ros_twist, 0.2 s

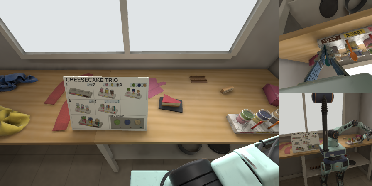R 313 -654 920, 71 1 -70, -1 100 0, 7. Base. Camera -1 135 1534, 67 0 -74, 0 -100 0

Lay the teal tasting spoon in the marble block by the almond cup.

twist: {linear: {x: 0.001, y: 0.002, z: -0.005}, angular: {x: 0.00, y: 0.00, z: 0.00}}
gripper: {position: 0.004}
cmd_vel: {linear: {x: 0.000, y: 0.000}, angular: {z: 0.00}}
